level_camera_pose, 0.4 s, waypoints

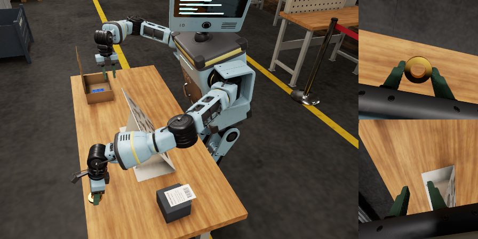R -353 719 1282, 4 100 -9, 94 -1 34, 38. L -301 890 638, -19 98 -7, -34 0 94, 53. Base. Camera 1810, 2 62 79, 100 -3 0
R412680570504600491594499534038 L425723410481598493466500594053 B500500500

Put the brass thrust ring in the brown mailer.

R412680571504600491594499535038 L426709412481598493466500594043
